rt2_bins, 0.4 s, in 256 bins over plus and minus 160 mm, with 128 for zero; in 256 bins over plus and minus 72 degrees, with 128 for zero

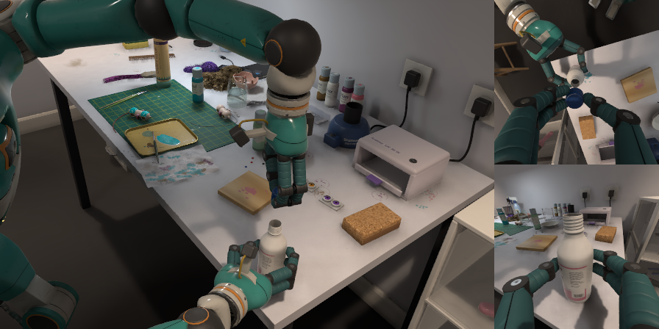R 635 15 816, 34 92 -21, 94 -35 0, 41, tips 0 -30 145, 12 28 146, -12 29 147. L 635 21 948, 0 0 -100, -45 89 0, 19, tips 0 17 145, 12 -18 146, -12 -19 146. Camera 649 -525 1373, -10 82 -57, 99 15 4

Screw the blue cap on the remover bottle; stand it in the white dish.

0 128 128 128 128 128 128 202 128 128 128 128 128 128 128 128 128 128 127 123 128 128 128 247 128 128 128 128 128 128 128 128 128
